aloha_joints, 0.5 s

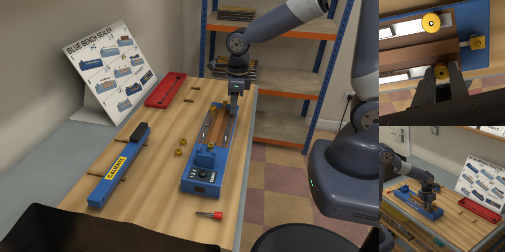R joints 12 25 100 0 56 161, 437 -82 946, 0 0 -100, 11 -99 0, 22. Torso joints 488. Base. Camera 381 759 1408, 20 -82 -54, -97 -25 2
[0.216, 0.438, 1.739, 0.002, 0.970, 2.811, 0.20, 0.488, 0.000, 0.000, 0.000]

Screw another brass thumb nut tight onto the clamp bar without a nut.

[0.215, 0.437, 1.739, 0.001, 0.972, 2.919, 0.29, 0.488, 0.000, 0.000, 0.000]
